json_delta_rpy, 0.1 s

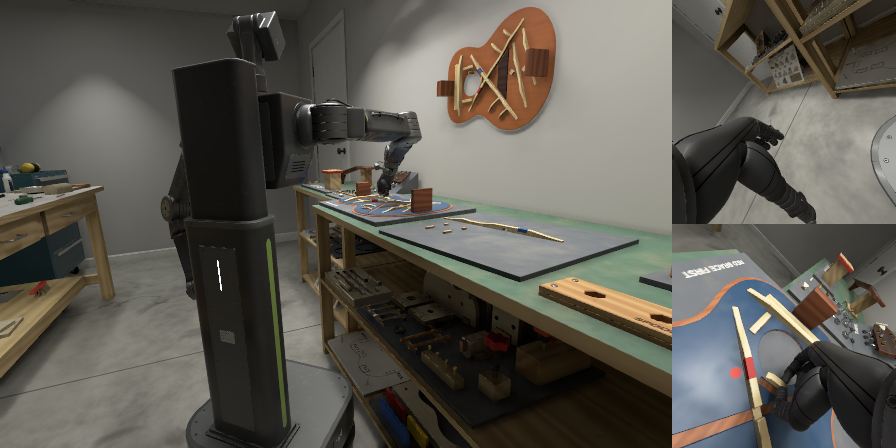R 657 -191 820, -10 -11 -99, 73 66 -15, 0, tips 15 30 90, 16 47 91, 6 37 54, -9 35 48, -18 35 44. L 128 289 436, 6 5 -100, -98 -20 -7, 81, tips 13 10 103, 18 -89 104, 3 -90 105, -11 -90 102, -24 -88 86. Base. Camera -765 -580 1035, 89 39 -22, 39 -92 -5

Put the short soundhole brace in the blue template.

{"right": {"position": {"x": 0.3, "y": -0.2, "z": -0.4}, "grip": 0.01}}
